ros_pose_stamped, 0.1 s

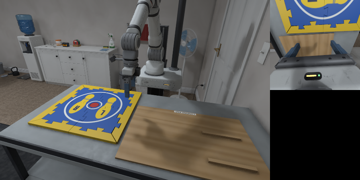R 580 -45 181, 0 -1 -100, -100 -5 0, 110. Base. Camera 1198 147 502, -86 -24 -45, -27 96 0
pose: {position: {x: 0.5798, y: -0.0450, z: 0.1812}, orientation: {x: 0.724, y: -0.690, z: 0.004, w: 0.004}}
gripper: {position: 0.1100}
base: {forward: 0.0000, left: 0.0000, turn_left: 0.000}

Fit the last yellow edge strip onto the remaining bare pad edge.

finished: true
